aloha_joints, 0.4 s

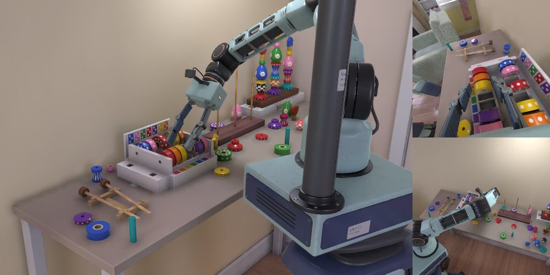R joints 40 66 52 87 -7 63 69, 509 107 106, -27 65 -71, 93 38 0, 57. Torso joints 379. Base. Camera -613 630 591, 82 -44 -36, -47 -88 1
[0.705, 1.153, 0.905, 1.524, -0.122, 1.094, 1.212, 0.41, 0.379, 0.000, 0.000, 0.000]

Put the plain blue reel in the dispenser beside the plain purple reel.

[0.698, 1.060, 0.955, 1.752, -0.077, 0.903, 1.307, 0.48, 0.379, 0.000, 0.000, 0.000]
